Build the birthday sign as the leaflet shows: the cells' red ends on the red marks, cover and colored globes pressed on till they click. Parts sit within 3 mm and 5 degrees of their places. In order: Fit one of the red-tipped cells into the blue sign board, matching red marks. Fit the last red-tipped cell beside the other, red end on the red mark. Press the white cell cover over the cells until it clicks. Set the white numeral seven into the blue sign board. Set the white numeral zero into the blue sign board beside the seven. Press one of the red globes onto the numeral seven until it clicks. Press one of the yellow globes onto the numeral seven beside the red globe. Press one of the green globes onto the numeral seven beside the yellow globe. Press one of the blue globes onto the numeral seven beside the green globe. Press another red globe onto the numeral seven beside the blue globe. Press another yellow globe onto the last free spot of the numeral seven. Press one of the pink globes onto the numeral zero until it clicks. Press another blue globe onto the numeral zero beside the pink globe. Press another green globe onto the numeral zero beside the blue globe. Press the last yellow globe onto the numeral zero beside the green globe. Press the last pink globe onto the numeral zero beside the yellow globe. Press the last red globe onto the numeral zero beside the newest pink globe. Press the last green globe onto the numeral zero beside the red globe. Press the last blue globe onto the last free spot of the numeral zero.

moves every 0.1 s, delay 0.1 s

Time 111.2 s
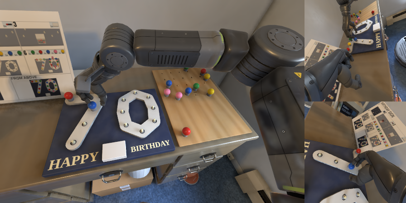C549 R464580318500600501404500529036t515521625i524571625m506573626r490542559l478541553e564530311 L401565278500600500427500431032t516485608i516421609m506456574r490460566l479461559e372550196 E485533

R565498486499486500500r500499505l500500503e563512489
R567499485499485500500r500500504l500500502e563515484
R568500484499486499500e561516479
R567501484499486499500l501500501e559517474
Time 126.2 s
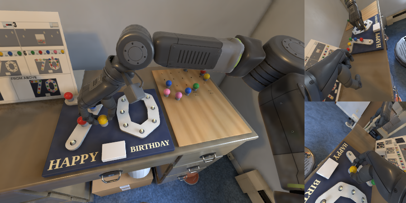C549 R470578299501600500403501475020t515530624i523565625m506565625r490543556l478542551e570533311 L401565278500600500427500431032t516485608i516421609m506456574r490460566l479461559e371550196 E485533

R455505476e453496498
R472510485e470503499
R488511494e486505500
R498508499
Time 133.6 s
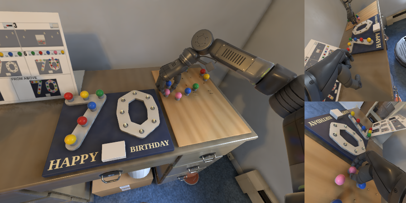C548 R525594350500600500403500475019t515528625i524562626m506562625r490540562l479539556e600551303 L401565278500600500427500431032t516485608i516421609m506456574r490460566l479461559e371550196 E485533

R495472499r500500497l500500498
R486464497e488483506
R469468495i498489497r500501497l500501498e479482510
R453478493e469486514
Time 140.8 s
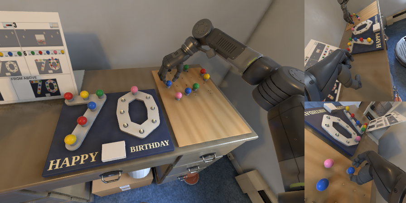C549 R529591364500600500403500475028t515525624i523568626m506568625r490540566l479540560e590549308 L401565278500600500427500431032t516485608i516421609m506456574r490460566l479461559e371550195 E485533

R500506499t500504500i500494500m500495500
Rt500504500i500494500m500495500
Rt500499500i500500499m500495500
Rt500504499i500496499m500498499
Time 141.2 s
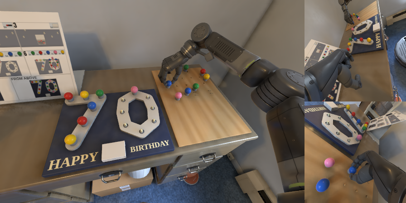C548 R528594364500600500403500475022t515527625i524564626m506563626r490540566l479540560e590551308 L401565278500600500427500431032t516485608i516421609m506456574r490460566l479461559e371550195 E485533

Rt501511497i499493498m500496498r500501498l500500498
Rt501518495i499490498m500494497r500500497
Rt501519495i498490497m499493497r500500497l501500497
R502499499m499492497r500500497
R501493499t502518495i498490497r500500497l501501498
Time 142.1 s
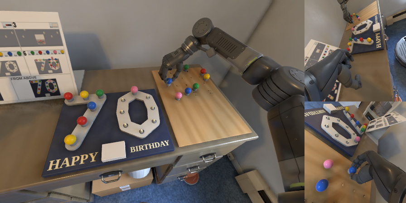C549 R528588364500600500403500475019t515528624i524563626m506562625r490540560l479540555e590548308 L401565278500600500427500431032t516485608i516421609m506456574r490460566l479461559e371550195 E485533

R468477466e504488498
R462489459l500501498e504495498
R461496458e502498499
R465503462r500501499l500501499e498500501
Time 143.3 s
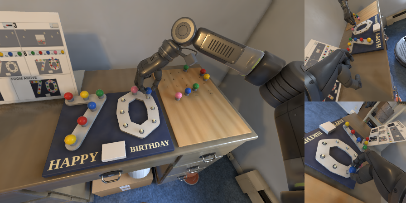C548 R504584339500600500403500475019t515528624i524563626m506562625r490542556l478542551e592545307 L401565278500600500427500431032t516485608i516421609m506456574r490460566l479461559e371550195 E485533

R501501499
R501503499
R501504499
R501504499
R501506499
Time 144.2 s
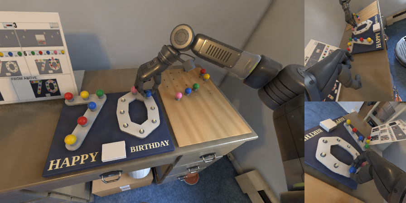C548 R504588339500600500403500475019t515528624i524562626m506562625r490542556l478542551e592547307 L401565278500600500427500431032t516485608i516421609m506456574r490460566l479461559e371550195 E485533

R501512499
R501508499499499499500t504518495i498489496m500494498r500501500
R501502499t502518495i498491497
R501499499
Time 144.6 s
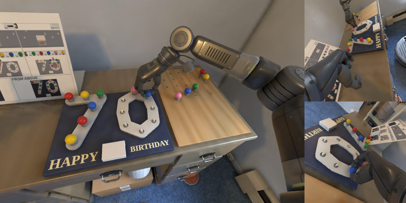C548 R504589340499600501403499475019t514527624i524562626m506561625r490543556l478542551e592548308 L401565279500600500427500431032t516485608i516421609m506456574r490460566l479461559e371551196 E485533

R501497499e500495500
R501497498m500493497
hold
R501497499
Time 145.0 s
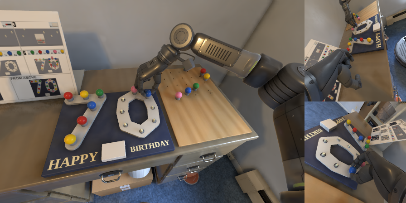C549 R504588339500600500403500474019t515527624i524562626m506561625r490543556l478542551e592546307 L401565278500600500427500431032t516485608i516421609m506456574r490460566l479461559e371550195 E485533

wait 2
R501498499t501509498i499495499m500496499
Rt500500499i500499500m500499500
Rt500499500i500501500m500501500
R501498499t500499500i500502500m500502500
Rt500498500m500502499
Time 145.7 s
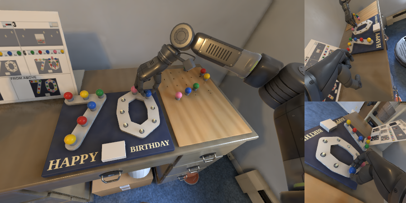C549 R504587339500600500403500474022t514526624i524563626m506562626r490543556l478542551e592546307 L401565278500600500427500431032t516485608i516421609m506456574r490460566l479461559e371550195 E485533

R502497499t500498500i500503500m500503500
R504490500t500493500i500509499m500509500r500498504l500498503
R509483503t501496500r500499503l500499503
R524480509500501500500r500498507l501498505
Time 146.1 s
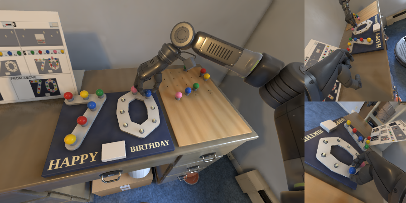C549 R505586339500600500403500474029t514523624i524567626m506567625r490542557l478541551e592545307 L401565278500600500427500431032t516485608i516421609m506456574r490460566l479461559e371550195 E485533

R541484515500502500500r500499505l501500503
R555489521500503500500r500500504l500500503e523498488
R563496524500503500500r500500502l500500502e524500487
R566499525500503500500r500500502e522501487
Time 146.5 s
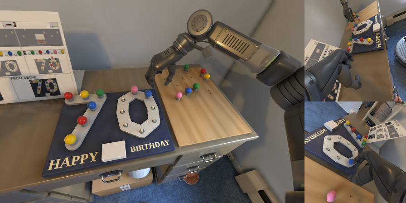C549 R519580345500600500403500476037t515520624i524573625m506573625r490541563l478540556e599544304 L401565278500600500427500431032t516485608i516421609m506456574r490460566l479461559e371550195 E485533

R566500525500503500500l501500501e517503490
R564499524500503499500r500500501l501500501e512502492
R562502523e507502495
R551509519500502499500l500499501e503503498
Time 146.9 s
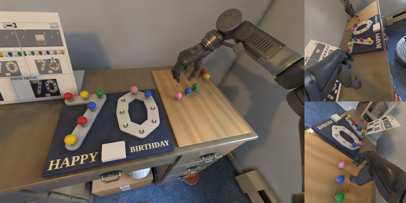C548 R545580356500600500402500481038t515520624i524573625m506573625r490541565l479540558e606545299 L401565278500600500427500431032t516485608i516421609m506456574r490460566l479461559e371550195 E485533

R538515514
R521518507
R508516502
R500509500
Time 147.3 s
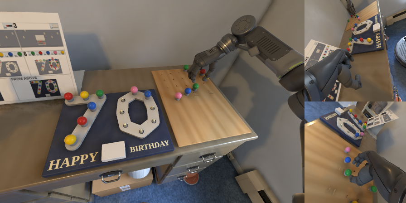C548 R561585362500600500402500482038t515520624i524573625m506573625r490541565l478539559e608547298 L401565278500600500427500431032t516485608i516421609m506456574r490460566l479461559e371550195 E485533

R499504499
hold
hold
hold
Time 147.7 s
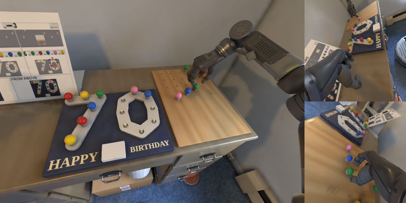C548 R561588362501600500402501482038t515520624i524573625m506573625r490541565l478539559e608548298 L401565278500600500427500431032t516485608i516421609m506456574r490460566l479461559e371550195 E485533

R500506499t500505500i500496500m500495500
R500512499
R501515499500501501500i500496500m500495500
R500511500t500504500i500496500m500495500
R500506499i500496500m500495500
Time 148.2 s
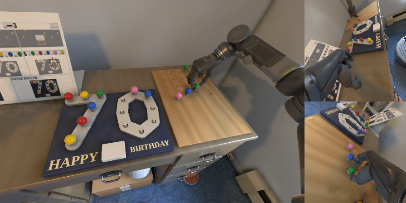C548 R561592362500600500402500483029t515525624i524569625m506568625r490541565l478539559e608550298 L401565278500600500427500431032t516485608i516421609m506456574r490460566l479461559e371550195 E485533

Rt500504500i500496500m500495500
R501500499t500499500i500496500m500501500
Ri500496500m500501500
Rt500501500i499500500m500499500
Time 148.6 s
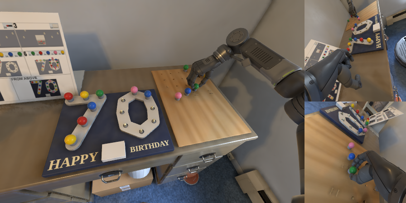C548 R561594363500600500401500483023t515526625i524565625m506564626r490541565l478539559e609551298 L401565278500600500427500431032t516485608i516421609m506456574r490460566l479461559e371550196 E485533

Rt501509498i499498499m500495498
Rt501515496i499495498m500493497r500500497l501501498
R500498499t502519495i499492498m500491497
R500491499r500500497l501501497
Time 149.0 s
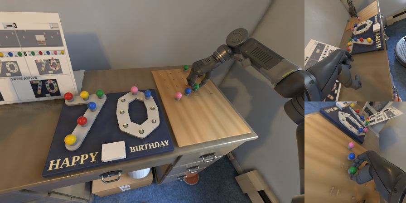C548 R561594363500600500401500483022t515527624i524564625m506564625r490541565l479539559e608551298 L401565278500600500427500431032t516485608i516421609m506456574r490460566l479461559e371550196 E485533

R499482498r500500497
R495470495t501516495l500500498e499486501
R487463490r500500497l500500498
R473467480
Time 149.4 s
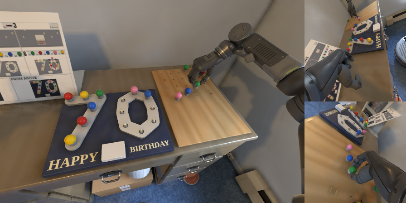C549 R560588362500600500401500483020t515528624i524564625m506564626r490541561l479540555e608549298 L401565278500600500427500431032t516485608i516421609m506456574r490460566l479461559e371550195 E485533

R459479470m499491496r500501497l500501498
R451490465
R448495463e501497499
R448499463r500501498l500501498e497496502
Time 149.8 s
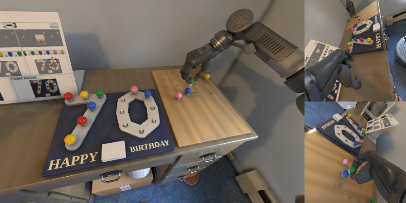C548 R546579352500600500401500483020t515528624i524564625m506564625r490541558l478541553e610546296 L401565278500600500427500431032t516485608i516421609m506456574r490460566l479461559e371550195 E485533

R448499462e493496505
R448500463e489497508
R450500464e486496510
R456503468e485497510
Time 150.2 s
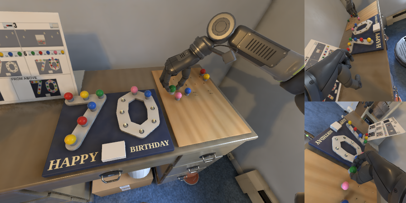C548 R525579337500600500401500483020t515528624i524564625m505563625r490542556l478542551e608544298 L401565278500600500427500431032t516485608i516421609m506456574r490460566l479461559e371550196 E485533

R465505474e486498509
R479509483
R492511492
R499508498
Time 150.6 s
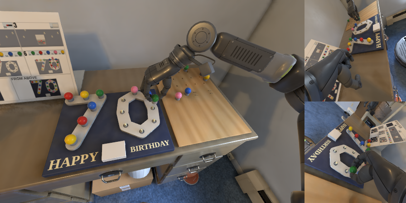C548 R510581326500600500401500483020t515528624i524564625m505563625r490542556l478542551e603543301 L401565278500600500427500431032t516485608i516421609m506456574r490460566l479461559e371550196 E485533

R501504500
hold
Rt500516496r499501500
R501499499
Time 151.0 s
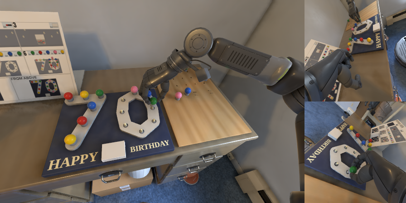C549 R510583326500600500401500483020t515528624i524564625m505563625r490542556l478542551e603544301 L401565278500600500427500431032t516485608i516421609m506456574r490460566l479461559e371550195 E485533

hold
hold
R501501499
R501504498
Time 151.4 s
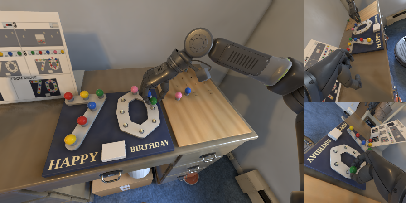C549 R510583326500600500401500483020t515528624i524564625m505563625r489543556l478542551e603544301 L401565278500600500427500431032t516485608i516421609m506456574r490460566l479461559e371550195 E485533

R501505498
R501505499
R501506500
R501508500
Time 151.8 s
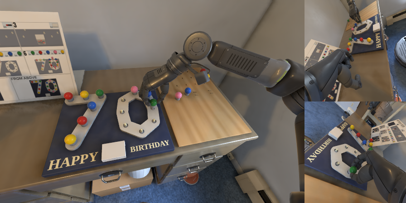C549 R510586325500600500401500483020t515528624i524564625m505563625r489543556l478542551e604545301 L401565278500600500427500431032t516485608i516421609m506456574r490460566l479461559e371550195 E485533

R501510499
R501510499
R501510499
R501512499
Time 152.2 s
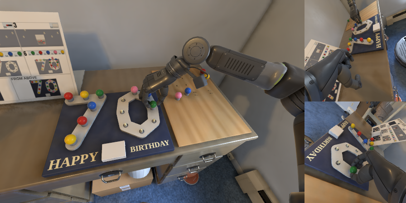C548 R510588326499600500401499483020t514528624i524563625m505563625r489543556l478542551e604546301 L401565278500600500427500431032t516485608i516421609m506456574r490460566l479461559e371550196 E485533

R501507499
R501502499t502518495
R501498499
R501496499
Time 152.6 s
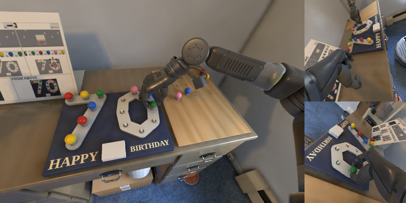C548 R510589326500600500401500483021t514527624i524563625m505563625r489543556l478542551e604547301 L401565279500600500427500431032t516485608i516421609m506456574r490460566l479461559e371550196 E485533

hold
hold
R501497499
hold
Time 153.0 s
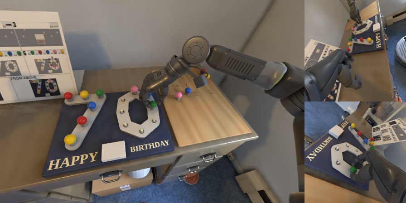C549 R510588325500600500401500483020t514528624i524563625m505563625r489543556l478542551e604546301 L401565278500600500427500431032t516485608i516421609m506456574r490460566l479461559e371550195 E485533

hold
Rt501508498i499496499m500496499
R501498499t500499500i500499500m500499500
Ri500501500m500501500
R501496499t500499500i500502500m500502500
R503489501t500498500i500503500
R508482505500501500500t500497500i500503500m500503500e500490499
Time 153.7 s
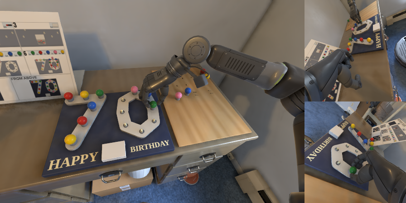C548 R510587325500600500401500483023t514526624i524565625m505565626r489543556l478542551e604546301 L401565278500600500427500431032t516485608i516421609m506456574r490460566l479461559e371550195 E485533

R521481515500505500500t500494500i500507500m500507500r500500503l500500502
R535484526500509500500m501507500r500499504l501498505
R547490536500511500500t501497500r501496505l501497504
R552496541500512500500r500498505l501498504
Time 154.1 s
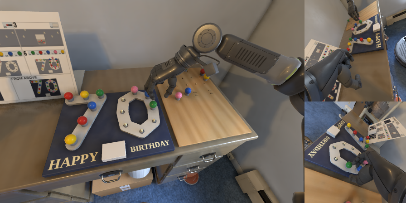C548 R517581331500600500401500490035t514521624i524571626m505571626r490542559l478541553e607544298 L401565278500600500427500431032t516485608i516421609m506456574r490460566l479461559e371550196 E485533

R555499543500513500500r500501504l500500503e514501489
R555500544500514499500r500501503l500500503e511498490
R555499543500514499500r500500502
R555499543500514499500
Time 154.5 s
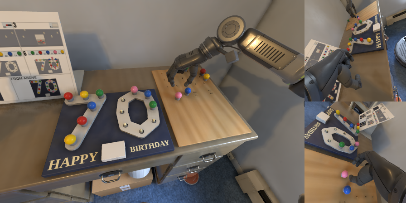C548 R538580349500600500400500508037t515520624i524573626m506573626r490541564l478540558e613545294 L401565278500600500427500431032t516485608i516421609m506456574r490460566l479461559e371550195 E485533

R555499543501513500500r500499501l501500501
R555499543501513500500
R554499543501513499500r500500501e488497510
R552501541500513499500e482495514
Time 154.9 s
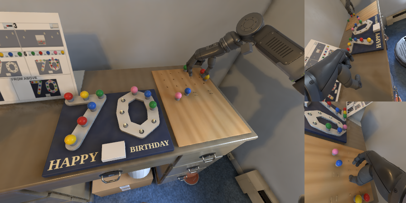C548 R560580367499600500404499526037t515520624i524573626m506573626r490540566l479539559e613546294 L401565279500600500427500431032t516485608i516421609m506456574r490460566l479461559e371550195 E485533

R543507534501511499500
R532514525501508499500
R518517514501505499500
R507515506
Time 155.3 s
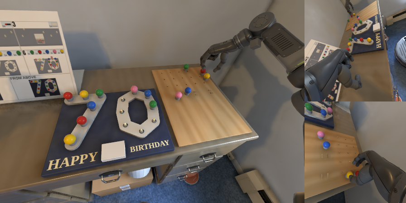C549 R578583381500600500409500541037t515520624i524573626m506573626r490540566l479539560e607545299 L401564278500600500427500431032t516485608i516421609m506456574r490460566l479461559e371550195 E485533

R500509501
R499504499
hold
hold
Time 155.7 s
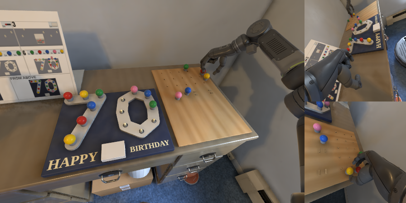C549 R580588383500600500409500543037t515520624i524573626m506573626r490540566l479539560e606547299 L401564278500600500427500431032t516485608i516421609m506456574r490460566l479461559e371550195 E485533

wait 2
R499506499t500503500i500497500m500497500
R499512499t500505500i500494500m500494500
R500515498t500505500
R501511499t500504500i500494500m500494500
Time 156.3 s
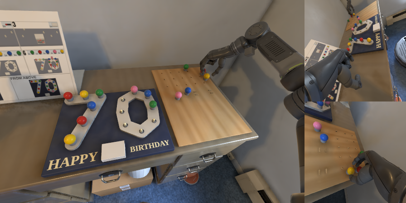C549 R580590383500600500409500542032t515523624i524570626m506570626r490540566l479539560e606548299 L401565278500600500427500431032t516485608i516421609m506456574r490460566l479461559e371550195 E485533

R501506499t500504500i500494500m500494500
Rt500504500i500494500m500494500
Rt500501499i500499499m500499499
Rt500508498i499497499m500497498r500500499l500500499
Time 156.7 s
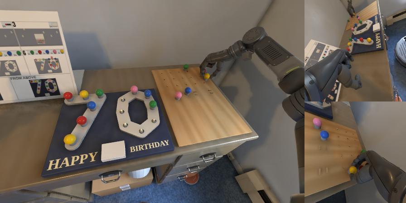C549 R580593383500600500409500542023t515526625i524564626m506564626r490540566l479539560e607550299 L401565278500600500427500431032t516485608i516421609m506456574r490460566l479461559e371550195 E485533

Rt501515496i499494498m500495497r500500497l500500497
Rt502518495i499492498m500492497
Rr500500497l501500497
R500498499i498491497r500500497
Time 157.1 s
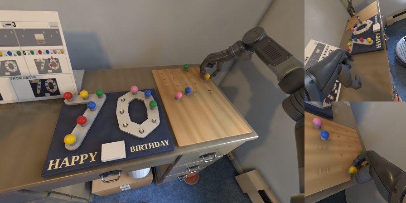C549 R580594383500600500409500543021t515528624i524564625m506563625r490540564l479539557e607550299 L401565278500600500427500431032t516485608i516421609m506456574r490460566l479461559e371550195 E485533

R500491499r500500497l501500498
R498480497r500500497l500500498
R492466491500499500500
R485460483500498500500r500501497l500500498e510482490
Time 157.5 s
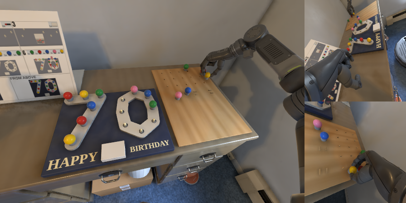C549 R580590383500600500409500543020t515528624i523563625m507563625r490540560l479540555e607548299 L401565278500600500427500431032t516485608i516421609m506456574r490460566l479461559e371550195 E485533

R472468471500497500500
R462482459500496500500
R455494453500495500500r500501498l500501499
R453498451500495501500
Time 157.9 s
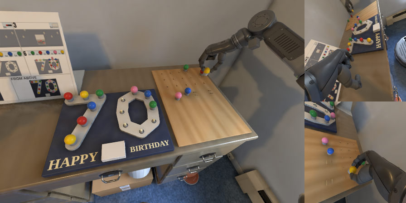C548 R569579372501600500408501539020t515528624i523563625m507563625r490541558l479540553e614544293 L401565278500600500427500431032t516485608i516421609m506456574r490460566l479461559e371550195 E485533

R451499450499495501500e512500488
R452499449499495501500r499502499l500501499e509497490
R451499449499494501500
R452499449500494501500
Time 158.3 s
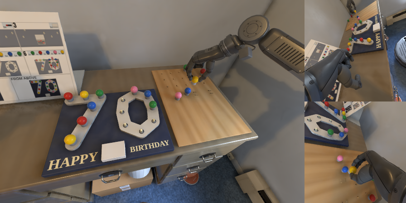C548 R551579353501600500405500532020t515528624i523563625m507563625r490542556l478541551e620544287 L401565278500600500427500431032t516485608i516421609m506456574r490460566l479461559e371550196 E485533

R451499450500495500500
R452499451500495500500e493494507
R452499450499495501500e488492511
R453499450499495501500e485493514
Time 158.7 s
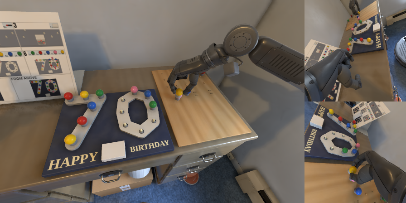C548 R531579333501600501403501525020t515528624i523563625m507563625r490543556l478541551e619543288 L401565278500600500427500431032t516485608i516421609m506456574r490460566l479461559e371550196 E485533

R458502456500495501500e483493515
R465505463500496501500
R477509475500497500500
R489511487
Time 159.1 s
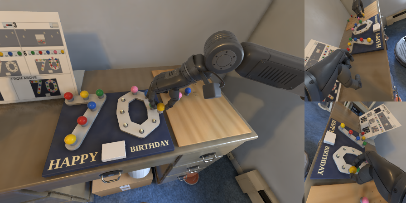C548 R514580314500600500402500519020t515528624i523563625m507563625r490543556l478541551e613540293 L401565278500600500427500431032t516485608i516421609m506456574r490460566l479461559e371550196 E485533

R497509495
R500505498499500501500
hold
hold
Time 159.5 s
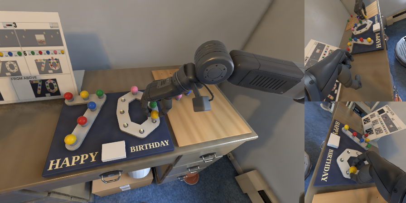C548 R511584311501600500402500518020t515528624i523563625m507563625r490543556l478541551e611541295 L401565278500600500427500431032t516485608i516421609m506456574r490460566l479461559e371550196 E485533

hold
R501502500
R501505500
R501506500
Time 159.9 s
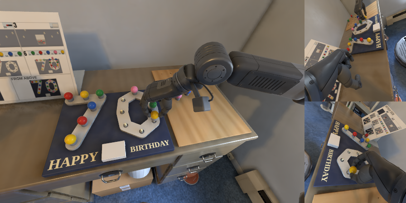C548 R511584311500600499402500518020t515528624i523563625m507563625r490543556l478541551e612541295 L401565278500600500427500431032t516485608i516421609m506456574r490460566l479461559e371550196 E485533

R501506499
R501506499
R501508499
R501509499
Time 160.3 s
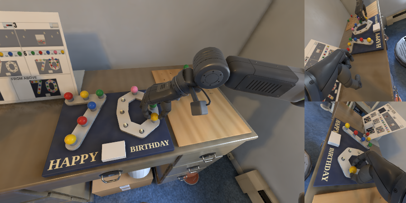C548 R511587311500600500402500518020t515528624i523563625m507563625r490543556l478541551e612542295 L401565278500600500427500431032t516485608i516421609m506456574r490460566l479461559e371550196 E485533

R501511499
R501512499
R501513499
R501508499
